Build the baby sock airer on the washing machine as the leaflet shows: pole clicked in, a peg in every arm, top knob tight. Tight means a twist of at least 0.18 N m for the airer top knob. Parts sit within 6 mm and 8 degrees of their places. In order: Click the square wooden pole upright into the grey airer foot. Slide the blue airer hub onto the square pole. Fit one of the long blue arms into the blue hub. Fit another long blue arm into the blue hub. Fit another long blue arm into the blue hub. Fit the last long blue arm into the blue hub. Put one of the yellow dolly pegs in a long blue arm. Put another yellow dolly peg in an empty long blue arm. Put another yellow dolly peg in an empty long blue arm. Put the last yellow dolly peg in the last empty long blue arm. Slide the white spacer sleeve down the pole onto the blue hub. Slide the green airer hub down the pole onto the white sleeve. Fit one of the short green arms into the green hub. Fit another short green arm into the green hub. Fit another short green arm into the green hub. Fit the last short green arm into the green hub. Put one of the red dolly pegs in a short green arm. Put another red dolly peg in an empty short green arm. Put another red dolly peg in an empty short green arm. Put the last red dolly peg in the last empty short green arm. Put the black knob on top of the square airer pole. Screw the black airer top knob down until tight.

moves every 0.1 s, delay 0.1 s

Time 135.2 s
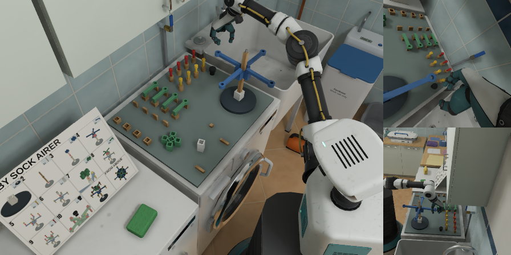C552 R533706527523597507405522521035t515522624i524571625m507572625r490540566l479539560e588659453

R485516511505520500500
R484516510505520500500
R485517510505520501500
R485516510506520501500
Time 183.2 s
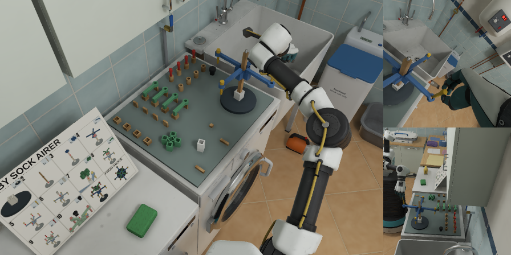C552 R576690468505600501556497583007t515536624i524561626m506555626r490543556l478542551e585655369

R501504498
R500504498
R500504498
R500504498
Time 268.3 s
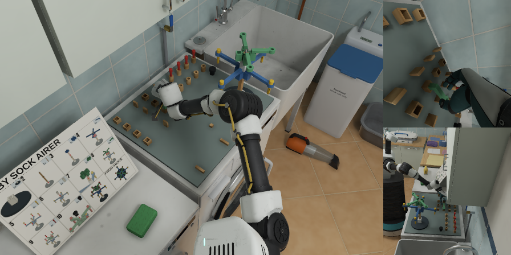C552 R475746481534584543421500561030t515524625i524569625m506570625r490541566l478539560e535667398

R501507499
hold
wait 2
Rt500506499i500496500m500496500
hold
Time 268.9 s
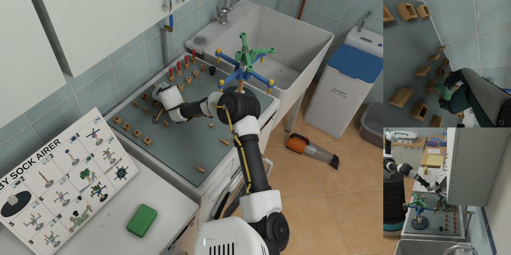C552 R475749481533584543421500561030t515524625i524569625m506570625r490541566l478539560e534669399

Rt500505500m500496500
Rt500503500i500496500m500496500
Rt500503500m500496500
Rt500504500i500496500m500495500
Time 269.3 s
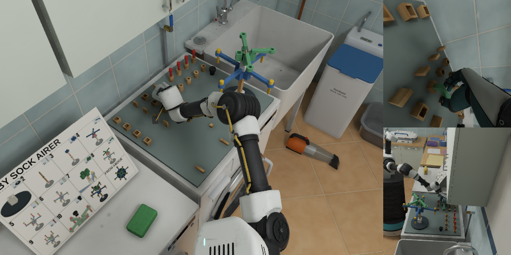C552 R475749481533584543421500561019t515531624i524565625m506565625r490541566l478539560e534669399

Ri500496500m500495500
Rt500504500i500496500m500495500
Rt500499500i500496500m500501500
Rt500502499i499500500m500499499
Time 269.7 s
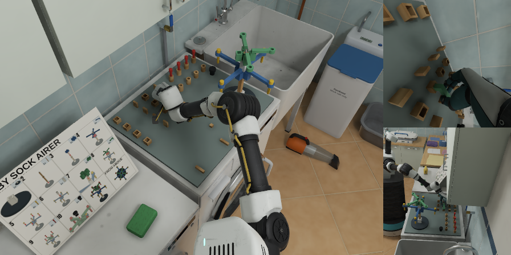C552 R475749481533584543421500561012t515533625i524560625m506560626r490541566l478539560e534669399

Rt500507498i499499499m500497498r500500499l500500499
Rt501512497i499497499m500494498r500500497l501500497
R501494498t501512496i500495498
R500488498m500494498r500500497l501501497
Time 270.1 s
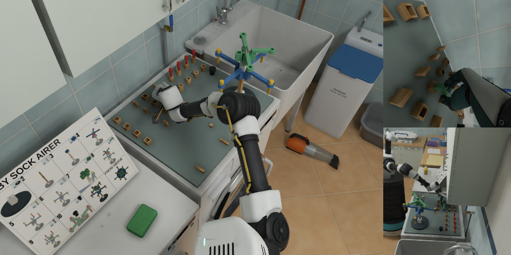C552 R475749481533584543421500561011t515535624i523560625m506560625r490541565l479539558e534669399

R500480498t501510497r500500497
R500473498l500500498
R500468494499498499500r499500497l500500498
R498468488497494498500
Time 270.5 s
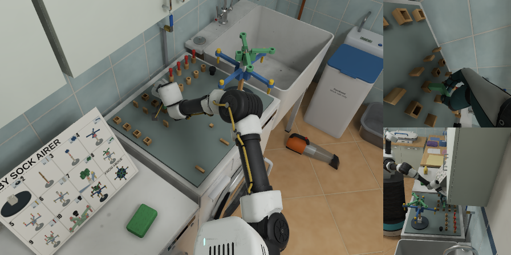C552 R475743481533584543421500561010t516535624i524560625m507559625r491541561l479540555e535666398

R495467479496490497500r500501497l500501498
R492465470495488497500
R491463463494486497500
R491463459494485497500r500501498l500501498
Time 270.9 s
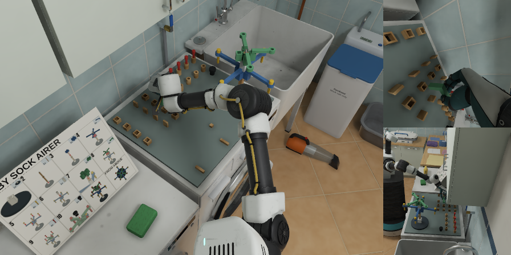C552 R473730474531585543414505551010t516535624i524560625m507559625r490541558l479541553e541659395

R491463457494485497500
R493463457494485497500
R494464457494485497500
R496466458495486497500
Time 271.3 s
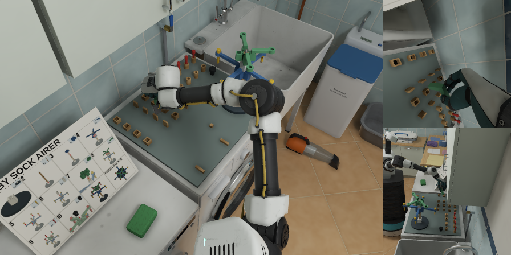C552 R469716458525587542406512531010t516535624i524560625m507559625r490542556l478542551e547649389

R497471464496488498500
R499478472497491499500
R500487482498495499500
hold
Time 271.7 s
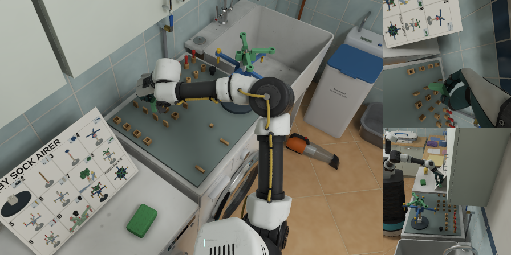C552 R467705444520588542402516514010t516535624i524560625m507559625r490542556l478542551e550640382

R500497497
R500498499
hold
hold
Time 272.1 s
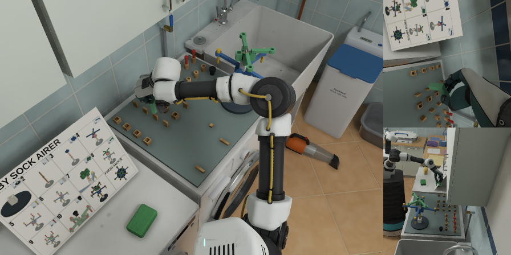C552 R467704442521589541402517512010t516535624i524560625m507559625r490542556l478542551e550639381

B499499500
B498497501
B496495503
B495493505
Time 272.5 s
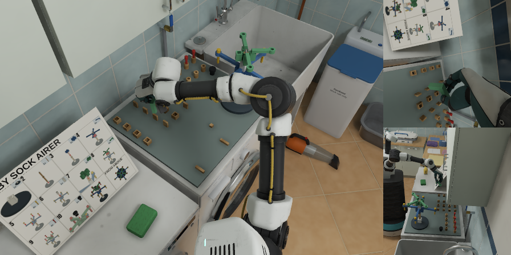C552 R467704442520589541402517512010t516535624i524560625m507559625r490542556l478542551e550639382

B493491506
B491489506
B490488508
B489486509
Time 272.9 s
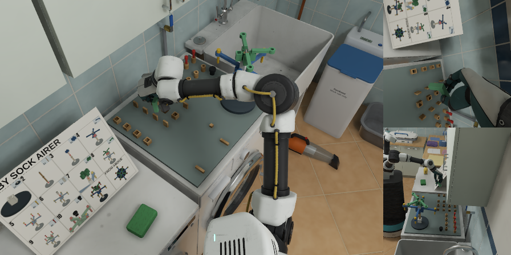C552 R469704443520589542402517510010t516535624i524560625m507559625r490542556l478542551e553639384

B487483510
B485481511
B484480513
B483478514
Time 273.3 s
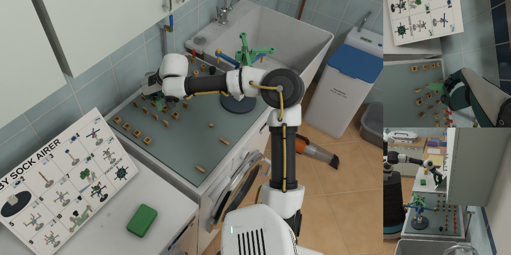C552 R472704446518589542402517507010t516535624i524560625m507559625r490542556l478542551e557639389

B481476515
B480475515
B479474516
B478472517
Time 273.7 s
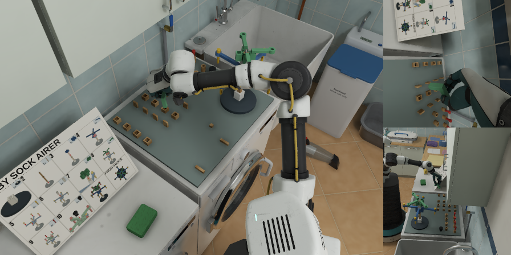C552 R476704449516589543401517503010t516535624i524560625m507559625r490542556l478542551e563639396

B477470519
B476469520
B475467520
B474466520
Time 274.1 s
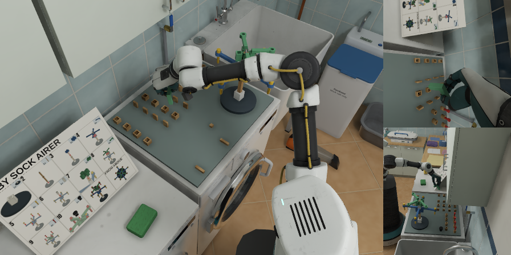C552 R481704453514589544401517497010t516535624i524560625m507559625r490542556l478542551e571639405

B472465522
B472465522
Ri499496499m499493497r499501500 B472464522
B471463523
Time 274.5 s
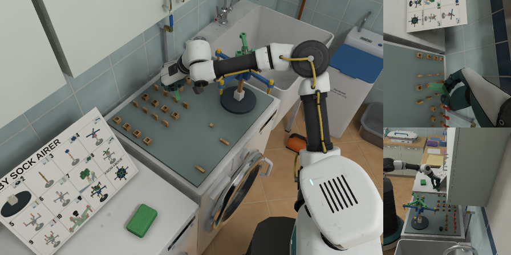C552 R487704459511589545402517491010t516535624i524560625m506559625r490542556l478542551e579639416

B470461524
B471461523
B470460524
B469460525
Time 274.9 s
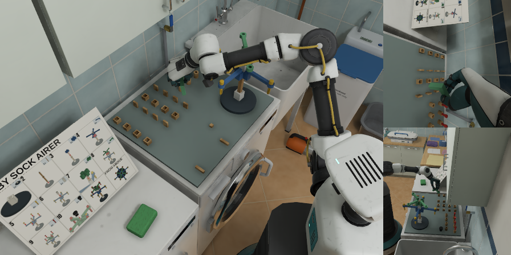C552 R492704465508589545403517483010t516535624i524560625m506559625r490543556l478542551e587639429

B469460525
B469460525
B468459525
B468459525
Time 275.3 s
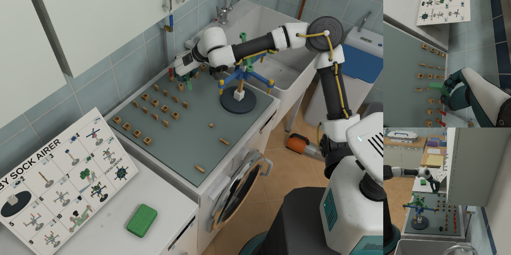C552 R497704471504589546404517476010t516535624i524560625m506559625r490543556l478542551e595639443

B468459525
B469459525
B470460525
Rt499510497m500494497 B469460525
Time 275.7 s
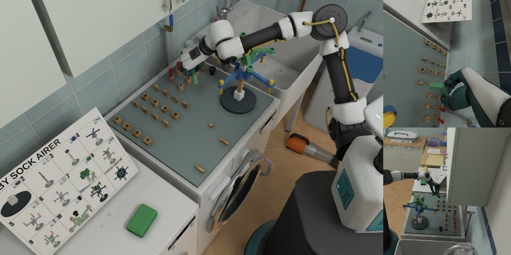C552 R502704479501589546406517469010t516535624i524560625m506559625r490543556l478542551e601639458

B469461524
B470460524
B471462523
B471462523
